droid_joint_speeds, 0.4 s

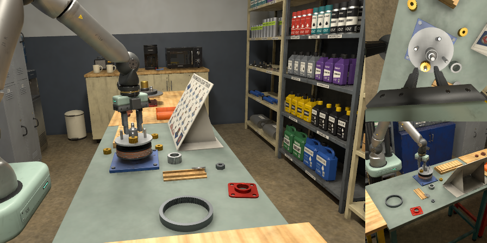R joints -42 18 -7 114 3 48 94, 403 259 960, 0 0 -100, 87 49 0, 40. Torso joints 498. Base. Camera 474 -727 1247, 10 96 -26, 99 -11 -3

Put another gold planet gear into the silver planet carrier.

[0.02, 0.32, -0.04, -0.61, 0.15, 0.27, 0.27, 0.61, 0.000, 0.000, 0.000, 0.000]
